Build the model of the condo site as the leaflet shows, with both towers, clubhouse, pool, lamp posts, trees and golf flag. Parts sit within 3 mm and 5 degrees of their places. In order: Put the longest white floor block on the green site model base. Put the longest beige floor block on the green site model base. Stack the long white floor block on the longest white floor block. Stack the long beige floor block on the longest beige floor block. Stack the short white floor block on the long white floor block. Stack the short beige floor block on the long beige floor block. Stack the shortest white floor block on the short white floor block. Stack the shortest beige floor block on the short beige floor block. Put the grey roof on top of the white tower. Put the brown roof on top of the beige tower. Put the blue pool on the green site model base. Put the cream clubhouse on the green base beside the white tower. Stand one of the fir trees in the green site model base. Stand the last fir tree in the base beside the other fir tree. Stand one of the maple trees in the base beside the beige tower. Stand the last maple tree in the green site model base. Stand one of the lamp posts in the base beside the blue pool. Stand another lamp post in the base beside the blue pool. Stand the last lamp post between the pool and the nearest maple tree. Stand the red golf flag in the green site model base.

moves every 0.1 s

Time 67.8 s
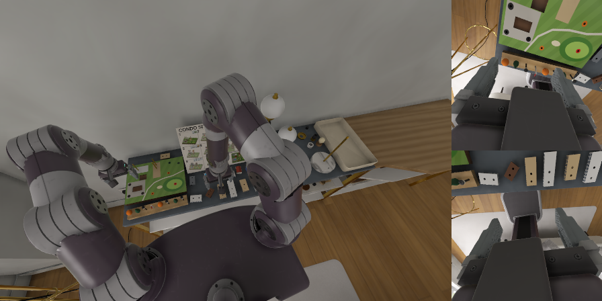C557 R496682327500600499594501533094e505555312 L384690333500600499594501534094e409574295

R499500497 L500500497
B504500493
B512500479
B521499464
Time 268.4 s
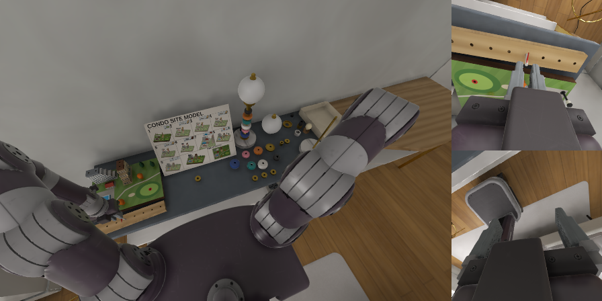C556 R576681314500600500600500508094e570554309 L387691296500600500407500462015e397565288

hold
hold
L500503500500499500500
L500508500
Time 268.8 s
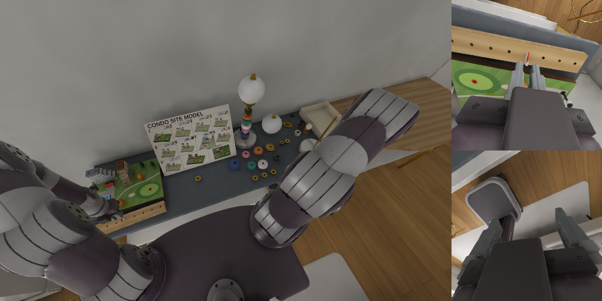C556 R576681314500600500600500508094e570554309 L387692296500600500408500462015e397566289

L500513500
L500515500
L500514499
L500511499
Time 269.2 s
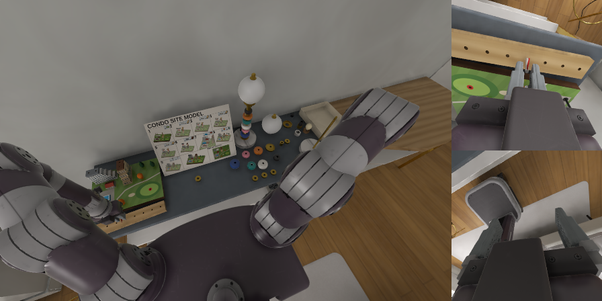C556 R576681314500600500600500508094e570554309 L387698296500600500408500462015e395571291

L500506499
L500503499
hold
hold
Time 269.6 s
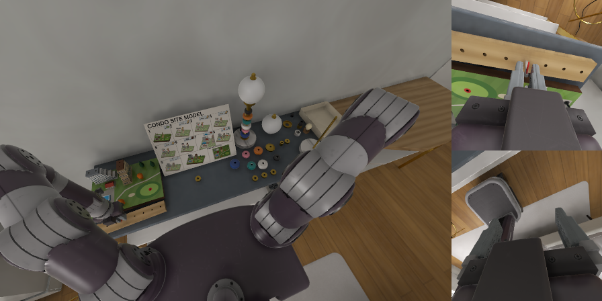C556 R576681314500600500600500508094e570554309 L387700296500600500408500461015e394573291

hold
L501490499
L501481499
L501478500
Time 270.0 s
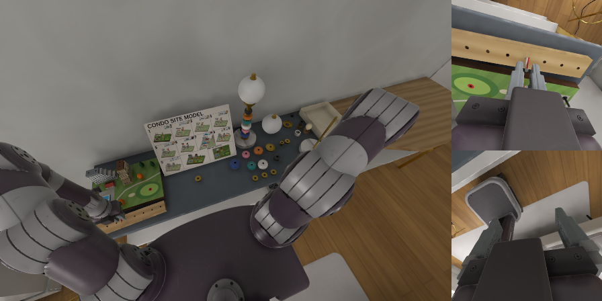C556 R576681314500600500600500508094e570554309 L388695296500600500408500461015e396569290

L500481500
L500489499
hold
hold
hold
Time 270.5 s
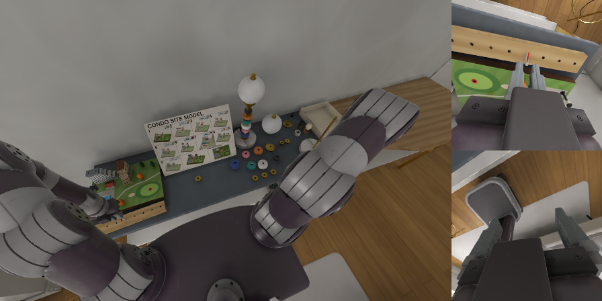C556 R576681314500600500600500508094e570554309 L387691296500600500408500461015e398565288

hold
L500503499
L500508499
L500513500
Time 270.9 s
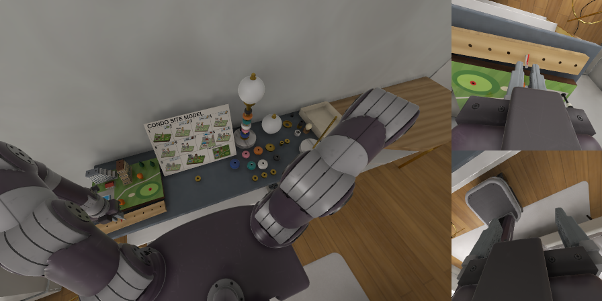C556 R576681314500600500600500508094e570554309 L387694296500600500408500461015e397567289

L500515500
L500514499
L501511499
L501507499
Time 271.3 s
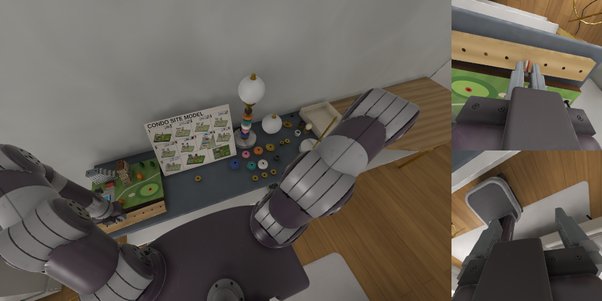C556 R576681314500600500600500508094e570554309 L388699296500600500408500462015e395572291

L500503499
L500501499
hold
hold
hold
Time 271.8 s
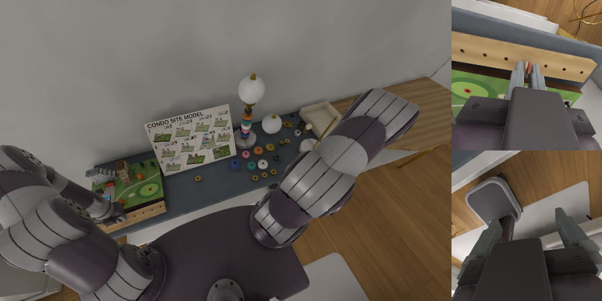C556 R576681314500600500600500508094e570554309 L387700296500600500408500461015e394573291

L500489499
L500480499
L500478499
L501481499
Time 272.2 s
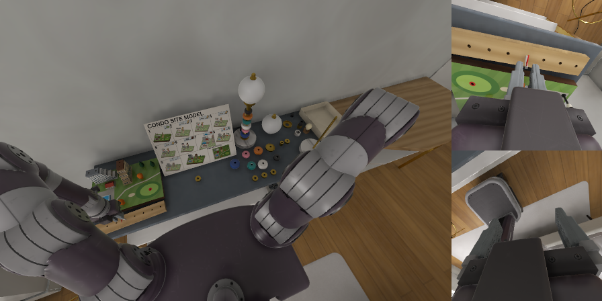C556 R576681314500600500600500508094e570554309 L387693296500600500408500462015e397567289

L501489499
hold
hold
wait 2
L500503500
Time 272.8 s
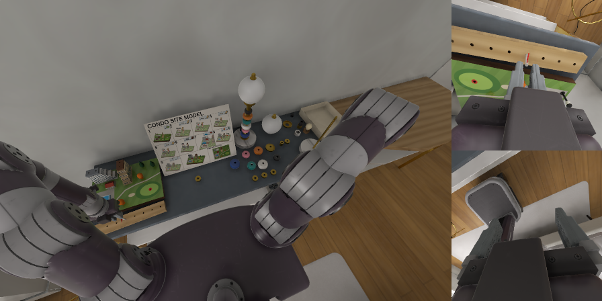C556 R576681314500600500600500508094e570554309 L388691296500600500408500461015e398565288

L499508500
L500513500
L500516500
L500514500
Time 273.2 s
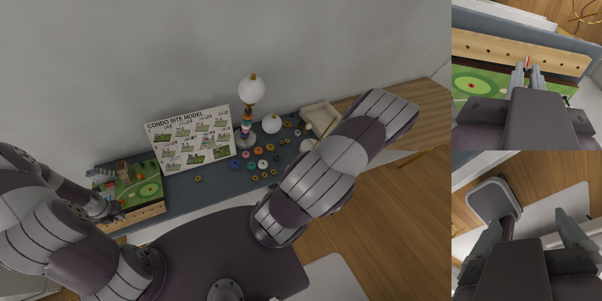C556 R576681314500600500600500508094e570554309 L387696296500600500408500462015e396570290

Re499500500 L500510499e493509505
L500506499
L500504499
hold
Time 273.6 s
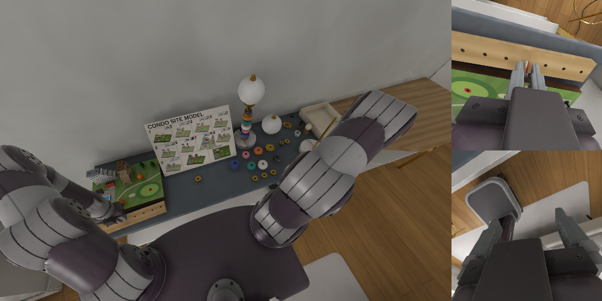C556 R576682314500600500600500508094e571555309 L387701296500600500408500461015e394574291

hold
hold
L500500499500500500486
hold
L500499500
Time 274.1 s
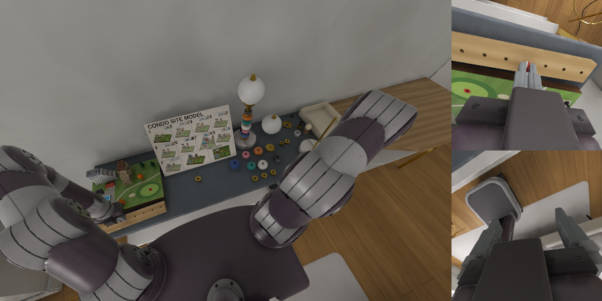C556 R576682314500600500600500508094e570555309 L387701296500600500408500461005e394574291

hold
L500497499
L501494499
L501490499
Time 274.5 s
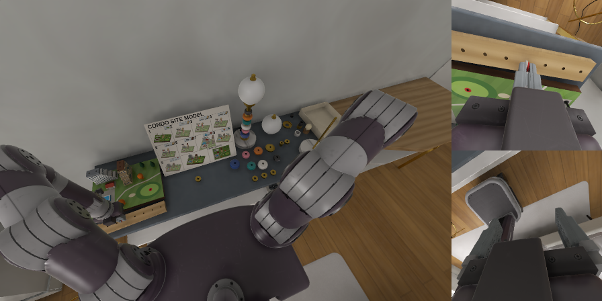C556 R576682314500600500600500508094e570555309 L387700296500600500408500461005e394573291

L500486500
L501482501500505500500
L502478503500514500500
L504482506500525500500
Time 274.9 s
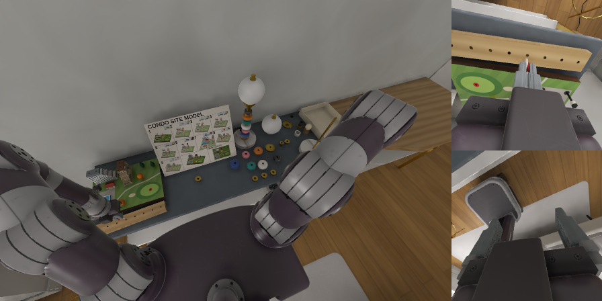C556 R576682314500600500600500508094e570555309 L388692297500600500404500471005e397566289

L505491509500535500500
L506497511500540500500
L507499511500542500500
L506499511500542500500
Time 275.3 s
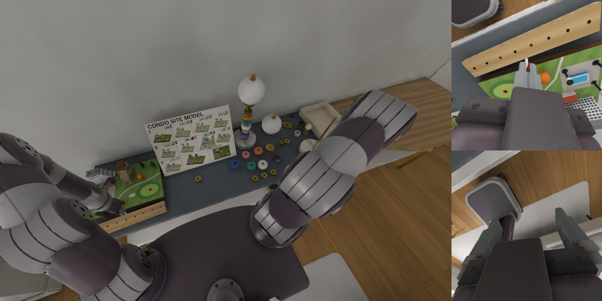C556 R576682314500600500600500508094e570555309 L390690302500600500404500527005e401564292

L506499510500542500500
L506499510500542500500
L507499511500542500500
L507499511500542500500
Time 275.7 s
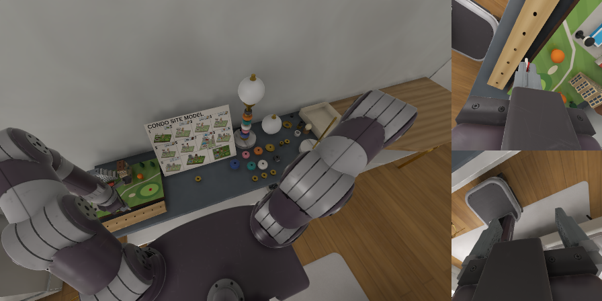C556 R576682314500600500600500508094e570555309 L393690306500600500439500579005e404565295

L506499511500542500500
L506499511500542500500
L506499510500542500500
L506499510500542501500
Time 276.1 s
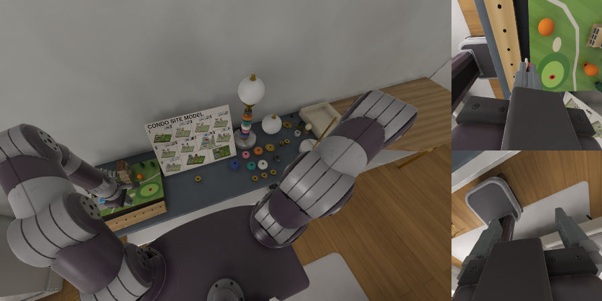C556 R576682314500600500600500508094e570555309 L395690311500600500497500600005e407565297

L506499511500542501500
L506499511500542500500
L506499511500542500500
L506499510500542500500
